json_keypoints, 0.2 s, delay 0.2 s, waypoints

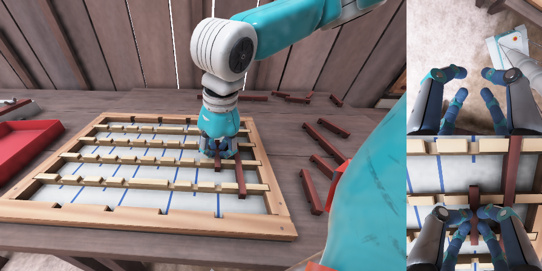R 307 -263 34, 7 -11 -99, -100 3 -7, 14, tips 0 -12 120, 14 0 122, 0 15 122, -15 0 122. L 389 303 226, -1 0 -100, 41 -91 0, 31, tips 0 22 123, 22 0 123, 0 -22 123, -22 0 123. Base. Head -43 38. Camera 139 -59 278, 58 -54 -61, -68 -73 0
{"right": {"points": [298.8, -249.1, 152.7, 324.3, -263.3, 35.1, 290.1, -262.1, 32.5], "thumb": [0.0, -12.4, 120.3], "index": [14.1, 0.0, 121.8], "middle": [0.0, 15.4, 121.7], "ring": [-14.6, 0.0, 122.2]}, "left": {"points": [389.7, 303.2, 346.3, 398.9, 279.7, 226.3, 378.1, 326.2, 226.4], "thumb": [0.0, 22.3, 123.2], "index": [22.5, 0.0, 123.0], "middle": [0.0, -22.1, 123.0], "ring": [-22.2, 0.0, 122.9]}, "base": [0.0, 0.0, 0.000], "head": [-0.752, 0.658]}

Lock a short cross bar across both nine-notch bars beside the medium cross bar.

{"right": {"points": [297.9, -250.7, 153.0, 332.1, -265.0, 36.0, 280.2, -263.2, 32.2], "thumb": [0.0, -23.4, 123.4], "index": [22.1, 0.0, 123.8], "middle": [0.0, 21.9, 123.5], "ring": [-21.5, 0.0, 123.8]}, "left": {"points": [389.8, 303.9, 345.7, 399.1, 280.3, 225.6, 378.1, 327.1, 225.8], "thumb": [0.0, 23.2, 122.6], "index": [22.8, 0.0, 122.7], "middle": [0.0, -22.3, 122.7], "ring": [-22.2, 0.0, 122.6]}, "base": [-0.2, -0.1, 0.001], "head": [-0.745, 0.658]}
